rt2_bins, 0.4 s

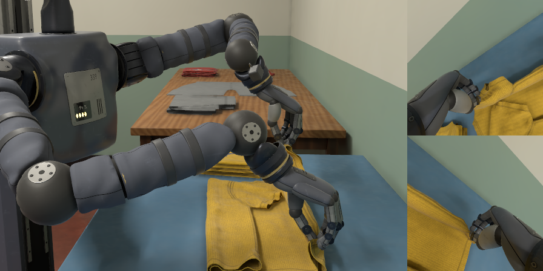R 672 -106 60, 9 4 -100, 90 42 10, 0, tips 17 44 122, 21 58 125, 4 55 124, -12 54 122, -27 55 109. L 512 206 136, -3 -1 -100, -87 -49 3, 0, tips 16 -44 123, 21 -57 126, 4 -54 124, -13 -51 122, -28 -53 109. Base. Camera 875 -950 438, -43 87 -23, 90 44 0

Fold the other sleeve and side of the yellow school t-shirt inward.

0 127 128 128 129 126 128 255 128 128 128 128 127 128 129 127 128 128 127 128 128 128 128 127 127 128 128 128 126 255 128 128 128 128 128 128 128 128 128 128 128 128 128 128 128 128 128 128
